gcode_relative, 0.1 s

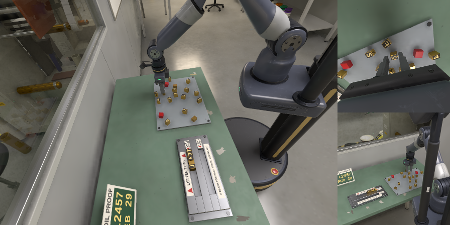R 560 133 39, 0 0 -100, 31 -95 0, 29. Base. Camera 280 733 594, 27 -60 -75, -95 -30 -10

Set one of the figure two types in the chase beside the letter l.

G91 G1 X-0.1 Y0.0 Z-3.5
